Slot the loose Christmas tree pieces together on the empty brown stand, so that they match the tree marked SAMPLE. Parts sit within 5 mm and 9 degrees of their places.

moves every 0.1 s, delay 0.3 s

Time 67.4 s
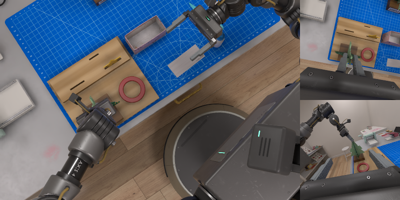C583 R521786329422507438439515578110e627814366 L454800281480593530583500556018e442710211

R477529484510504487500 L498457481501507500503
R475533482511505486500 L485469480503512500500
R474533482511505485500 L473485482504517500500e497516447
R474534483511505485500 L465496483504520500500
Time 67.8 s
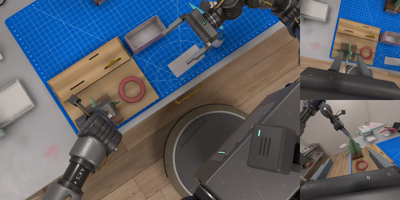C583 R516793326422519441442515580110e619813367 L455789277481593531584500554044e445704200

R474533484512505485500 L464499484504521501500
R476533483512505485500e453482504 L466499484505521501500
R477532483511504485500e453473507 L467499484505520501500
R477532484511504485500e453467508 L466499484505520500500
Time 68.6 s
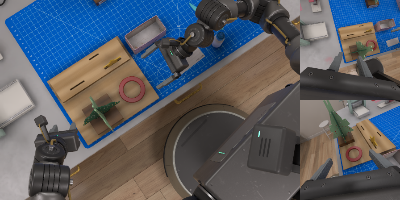C583 R497817313431561461457509590110e589804369 L433782264498589546600497509044e444719171

R476539488509504487500e454486475 L469499484504519501500e496505507
R481534491507503491500 L474498488503516501500
R487525494504502494500 L482499491502512501500
R494513498 L491499496
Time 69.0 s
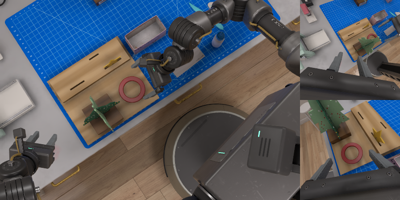C583 R486833306445580477465502594110e564790364 L418782257513585551597498478044e443723169

L498499499
L501499500500500500500
hold
hold
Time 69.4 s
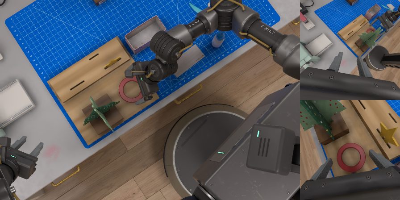C583 R481842304450585482467500594110e559791359 L411781254520584551593500464044e442723172

R498504499
R495510498
R495515497
R497516498
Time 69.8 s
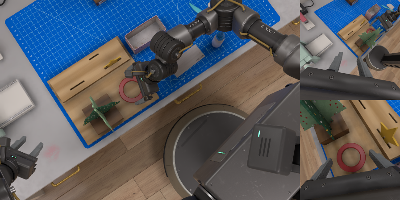C583 R481842304450585482467500594110e559791358 L411781254520584551593500464044e442723172

R499512500
L500500500
R501501500
R501500500501501500474
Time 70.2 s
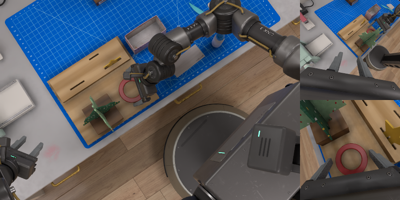C583 R479847303450585482467501594110e559794357 L412781254520584551593500464044e442723172

hold
R500500500500500500500
hold
hold
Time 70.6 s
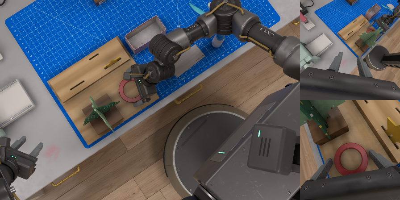C583 R479848303450585483468500595110e559794356 L411781254520584551593500464044e442723172

hold
hold
hold
R500488500
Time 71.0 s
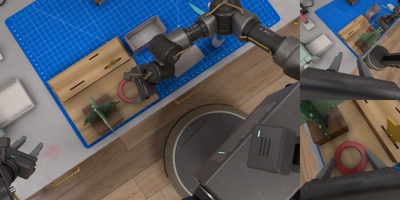C583 R479848303450585483467500595091e560794357 L411781254520584551593500464044e442723172

R500476500
R499461499e486468507
R498454498500501500500e482450511
R496448496500502500500e478433510
R494446495500503500500e478423505
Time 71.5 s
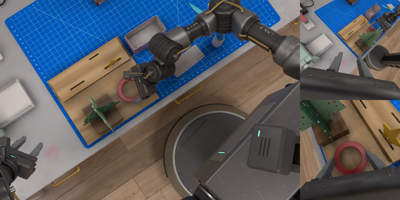C583 R479842303450585483467500595091e558792357 L411781254520584551593500464044e442723172

R493444493500503499500e480426498
R493444493500503499500e484429493 Le500499500
R492444492500504500500e487437489
R490444492500504500500e490435485
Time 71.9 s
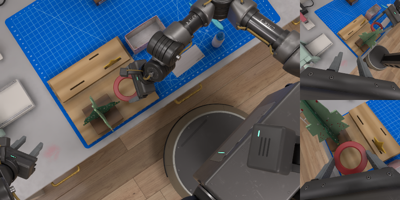C583 R477819301449585485471500596091e549762360 L411781254520584551593500464044e442723172

R487445489500504500500e491441480
R484447486500505500500e491443474
R477456479500506500500e486453464
R469465473500507500500
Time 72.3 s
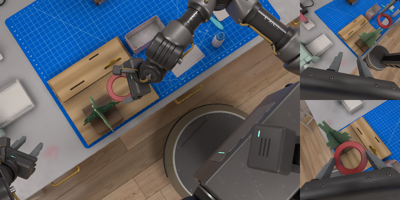C583 R473797298449585487476500597091e545736355 L411781254520584551593500464044e442723172

R463482467501507500500 L500500500
R462496465501507500500
R470508473
R482514484500503501500
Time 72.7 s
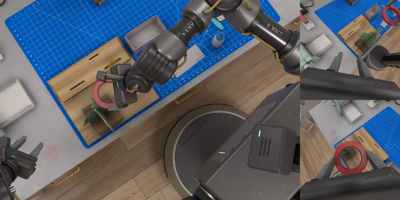C583 R462784288448585492485500599091e538722339 L412781254520584551593500464044e442723172

R493511494
hold
hold
hold
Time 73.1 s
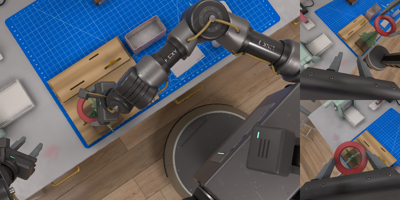C583 R454788280448585495490500599091e532725327 L411781254520584551593500464044e442723172

hold
R500510500
R501521500499500500500
R501534500
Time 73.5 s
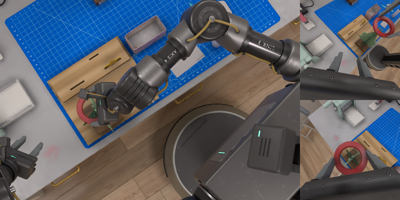C583 R454787280448585495490500599091e532725327 L411781254520584551593500464044e442723172

R500539501
R500542500
R501538499
R501528499
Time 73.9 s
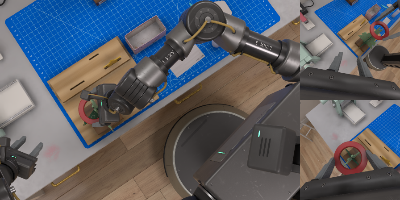C583 R454799280448585494490500599091e531732328 L411781254520584551593500464044e442723172

R501519500
R501513501
R500511501500500500519
R500506500
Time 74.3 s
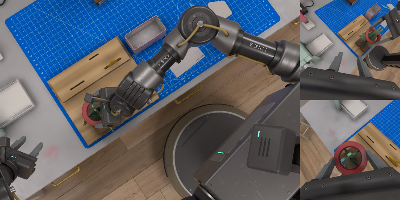C583 R454811280448585494490500599091e529740329 L411781254520584551593500464044e442723172

R500502500
hold
hold
hold
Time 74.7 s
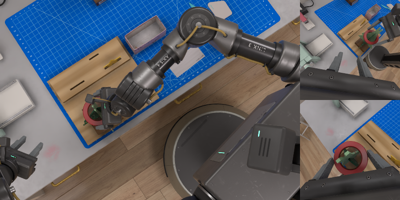C583 R454814280448585494490500599108e529742329 L411781254520584551593500464044e442723172

R506490501
R513479501
R522465502
R528458505500499500490
R530458514500497500500
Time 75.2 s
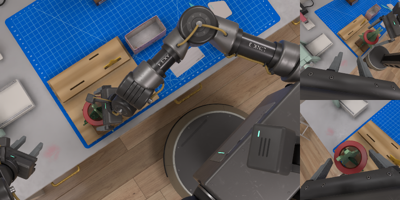C583 R456810280448585494490501599110e530740331 L411781254520584551593500464044e442723172

R528468525500495500480
R520490538500492500500
R512509547500489500483
R508522552500487499500
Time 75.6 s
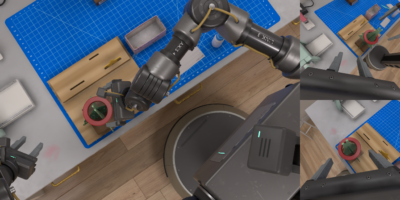C583 R467795285447585492486500599093e537730340 L412781254520584551593500464044e442723172

R506524552500487500487
R505524552500487500500e532520539
R506525551500488500487
R506524551500488500500
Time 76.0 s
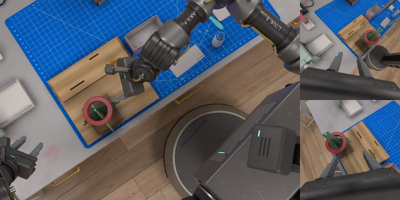C583 R470800301449585485473500596070e545734354 L411781254520584551593500464044e442723172

R505526550499488501492
R500531543499488501500
R495537533500488501497
R490535516501491500500
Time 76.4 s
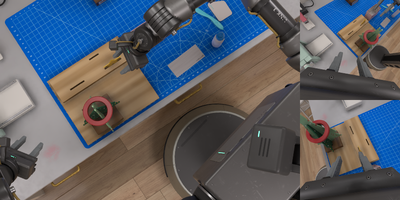C583 R472809321452585477457500590044e556742368 L411781254520584551593500464044e442723172

R489528503501495500500
R492515496500498500500
hold
hold
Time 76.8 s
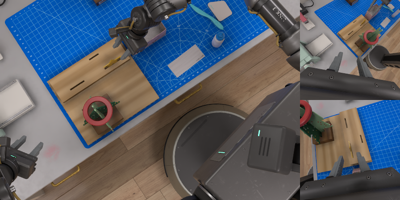C583 R470823332455584470445500583040e560751371 L411781254520584551593500464044e442723172

hold
hold
R496506498500500500497
R493514495500500500489
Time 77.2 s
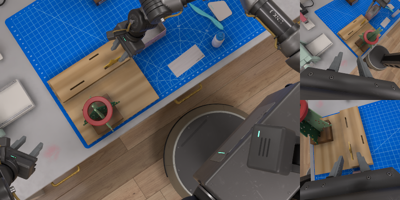C583 R469825331456584470444500583040e558753369 L412781254520584551593500464044e442723172

R490520493
R489521492500500500490
R490519493
R492516494
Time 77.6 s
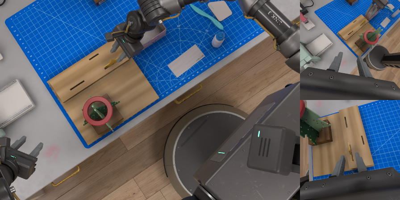C583 R466830330456584470444500583029e555756367 L411781254520584551593500464044e442723172

R495510497
hold
hold
R501500500500500501480
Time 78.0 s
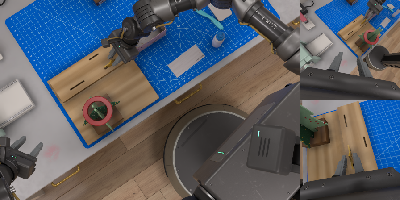C583 R463836327456584469444500583020e552760363 L411781254520584551593500464044e442723172

hold
hold
hold
hold
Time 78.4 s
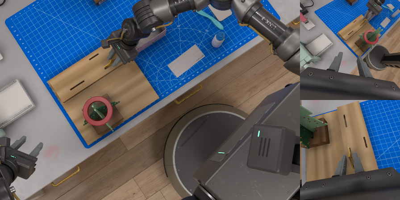C583 R463836327455584470444500583020e552761364 L411781254520584551593500464044e442723172

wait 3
R500487500
R500473500
R500458498
R500451496
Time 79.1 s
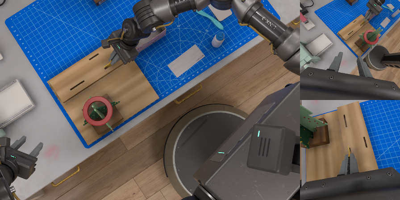C583 R463836328455584470444500583003e552761364 L411781254520584551593500464044e442723172

R499446492
R498444489
R497443484
R496442481
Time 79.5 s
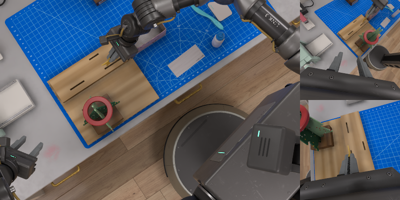C583 R463820327455584470444500583003e553749365 L411781254520584551593500464044e442723172

R496443478
R495445475
R494450467
R493458460
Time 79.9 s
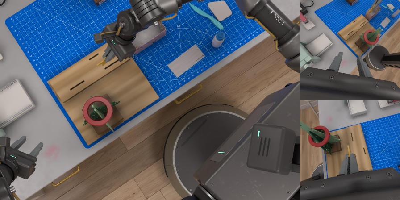C583 R462797320455584470444500583003e551734361 L411781254520584551593500464044e442723172

R491471451
R490484445
R489494442
R489500444
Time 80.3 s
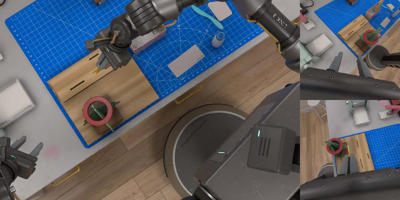C583 R459779307455584470444500583003e546723351 L411781254520584551593500464044e442723172

R492508457
R495514472500501501500
R498511488
hold
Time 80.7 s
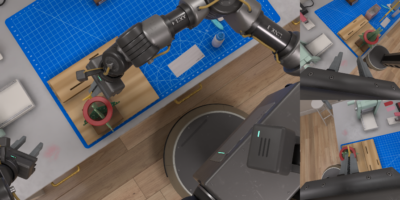C583 R455777285455584470444500583003e538722337 L411781254520584551593500464044e442723172

hold
hold
hold
R501501500
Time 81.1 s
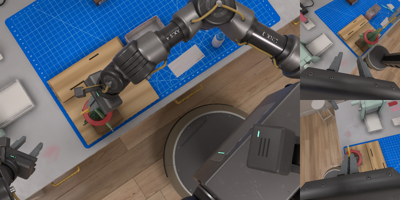C583 R454780280454584470445500583003e536724336 L411781254520584551593500464044e442723172

R501504501500500499500
R501505502
R501506501
R500506500
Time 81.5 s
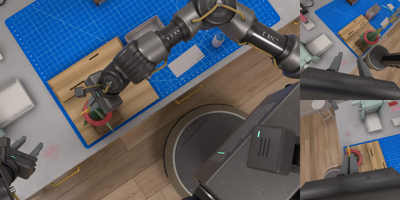C583 R454780280454584470445500583003e536724336 L411781254520584551593500464044e442723172

R500506500
R500506500
R501506500
R501506500
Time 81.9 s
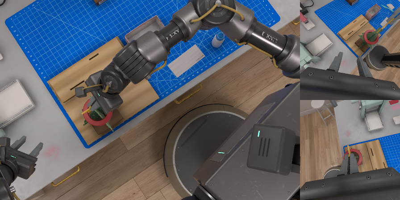C583 R454783280455584470445500583003e536725336 L411781254520584551593500464044e442723172

R501506500
R500506500
R500506500
R500506500
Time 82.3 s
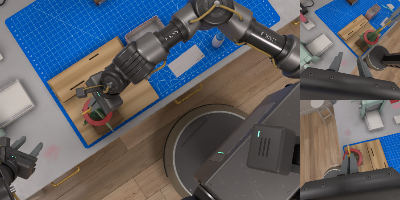C583 R454785280455584470445500583003e536727337 L411781254520584551593500464044e442723172

R500506500
R500506500
R501506500
R501506500
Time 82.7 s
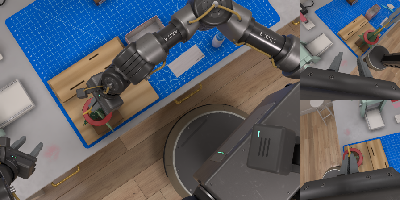C583 R454788280455584470445500583003e535729337 L411781254520584551593500464044e442723172

R500505501
R500504501
hold
R501500500
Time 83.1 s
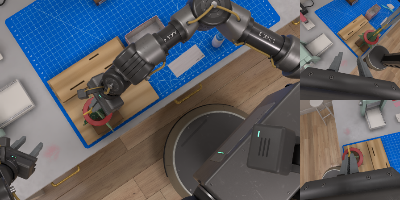C583 R454790280455584470445500583003e535730337 L411781254520584551593500464044e442723172

R500500500
hold
hold
hold
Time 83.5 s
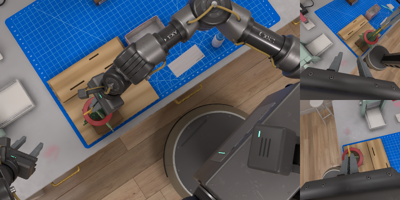C583 R454790280455584470445500583003e535730338 L412781254520584551593500464044e442723172

hold
R500500500500500500515
hold
hold
hold
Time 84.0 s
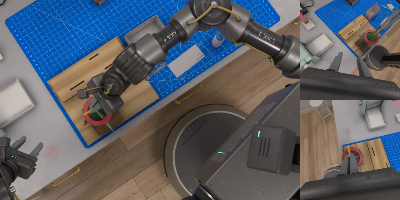C583 R454790280455584470445500583003e535730337 L411781254520584551593500464044e442723172

R503495502500500500510
R509485506
R517473512500500500521
R527464518
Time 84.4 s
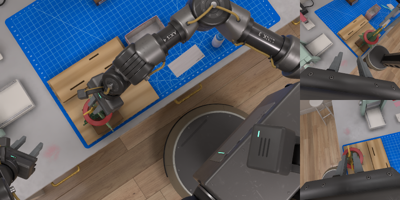C583 R454790280455584470445500583025e535730337 L411781254520584551593500464044e442723172

R536465524500500500528
R543474529
R544485530500500499517
R537492525
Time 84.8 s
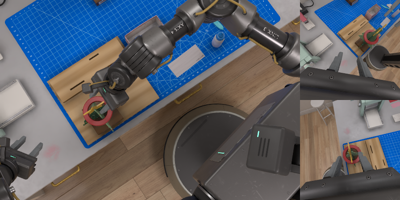C583 R462780285455584470445500583056e542723346 L411781254520584551593500464044e442723172

R525496517
R512498507
hold
hold
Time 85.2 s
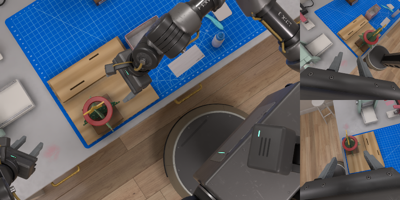C583 R477774296455584470445500583080e553721358 L412781254520584551593500464044e442723172

hold
R501500501
hold
hold
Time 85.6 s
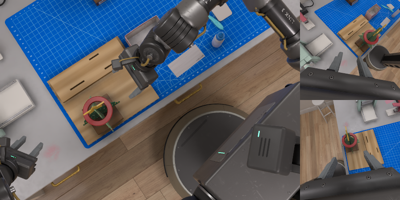C583 R479773296455584470445500583080e554720359 L411781254520584551593500464044e442723172

hold
hold
hold
hold
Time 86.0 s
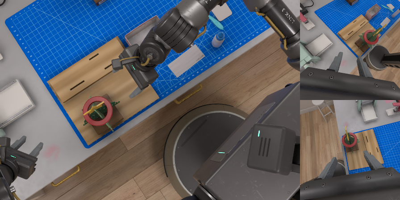C583 R479773297456584470445500583080e554720359 L411781254520584551593500464044e442723172

hold
hold
hold
hold
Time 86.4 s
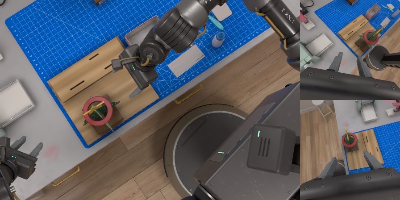C583 R479773297456584470445500583080e554720359 L411781254520584551593500464044e442723172

hold
hold
hold
hold
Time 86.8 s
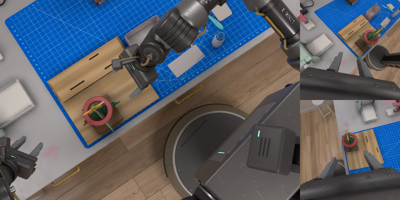C583 R479773297456584470445500583080e554720359 L411781254520584551593500464044e442723172

done
